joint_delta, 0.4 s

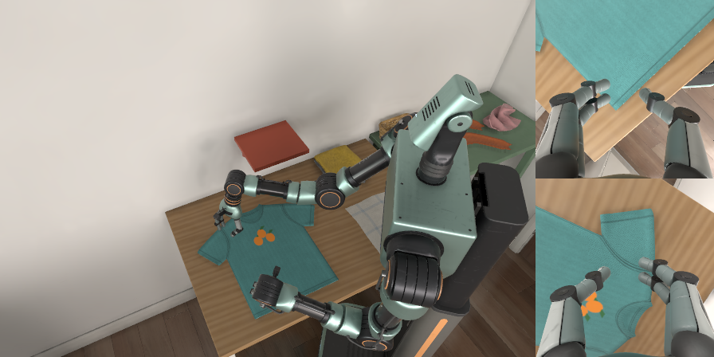R joints 38 -13 58 -2 -85 29, 645 -79 94, 18 18 -97, 92 -39 10, 39, tips 0 -29 145, 12 27 147, -12 27 147. L joints -1 -3 114 19 -105 -3, 423 140 94, 10 -37 -92, -98 12 -16, 40, tips 0 29 145, 12 -28 147, -12 -28 147. Torso joints 771. Base. Camera 242 697 1297, 20 -65 -74, -97 -26 -3

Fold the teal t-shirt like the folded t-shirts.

R515514471483501368501t500500500i500500500m500500500 L484487504486523536501t500500500i500500500m500500500
